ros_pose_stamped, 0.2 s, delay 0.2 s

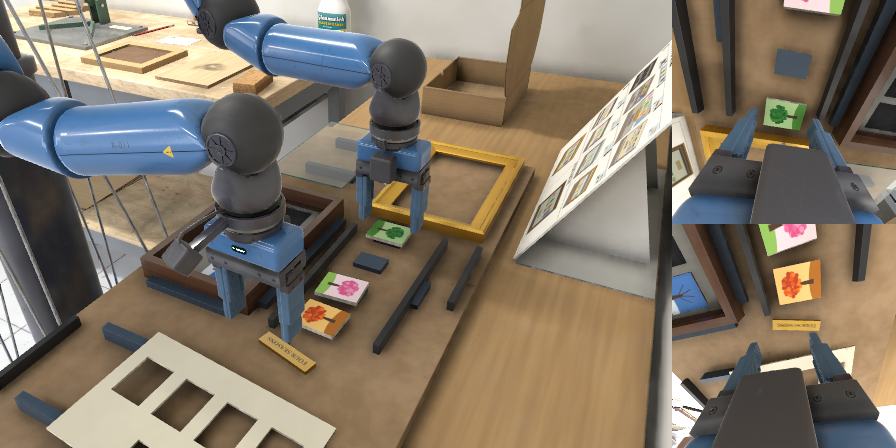R 581 -180 78, 0 0 -100, 100 -3 0, 69. L 618 105 62, 0 0 -100, -100 1 0, 73. Base. Camera 885 -563 515, -40 74 -55, 88 47 -2
right_pose: {position: {x: 0.5810, y: -0.1803, z: 0.0780}, orientation: {x: 0.718, y: 0.696, z: -0.003, w: 0.000}}
right_gripper: {position: 0.0690}
left_pose: {position: {x: 0.6184, y: 0.1054, z: 0.0616}, orientation: {x: 0.705, y: -0.709, z: 0.001, w: 0.001}}
left_gripper: {position: 0.0730}
base: {forward: 0.0000, left: 0.0000, turn_left: 0.000}

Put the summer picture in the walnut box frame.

right_pose: {position: {x: 0.6157, y: -0.2044, z: 0.0789}, orientation: {x: 0.720, y: 0.694, z: -0.002, w: 0.000}}
left_pose: {position: {x: 0.6188, y: 0.1056, z: 0.0590}, orientation: {x: 0.705, y: -0.709, z: 0.002, w: 0.001}}
base: {forward: 0.0000, left: 0.0001, turn_left: 0.000}
